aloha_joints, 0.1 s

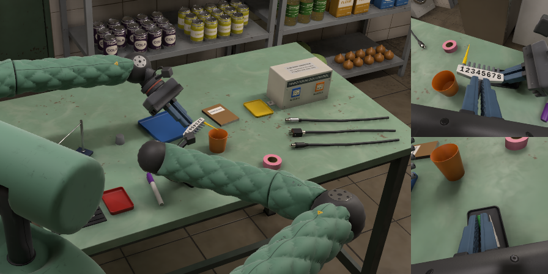R joints 85 18 -97 103 -146 94 103, 832 74 19, 75 -21 -63, -27 -96 0, 6. L joints 95 44 -99 84 -34 58 -92, 894 139 128, -5 -82 -57, -93 24 -26, 6. Torso joints 574. Camera -456 -527 1128, 75 34 -57, 44 -90 5
[1.650, 0.769, -1.726, 1.458, -0.597, 1.012, -1.603, 0.06, 1.491, 0.316, -1.698, 1.803, -2.555, 1.644, 1.806, 0.05, 0.574]

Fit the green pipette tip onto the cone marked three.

[1.650, 0.769, -1.726, 1.458, -0.597, 1.012, -1.603, 0.00, 1.492, 0.316, -1.698, 1.804, -2.554, 1.646, 1.806, 0.03, 0.574]
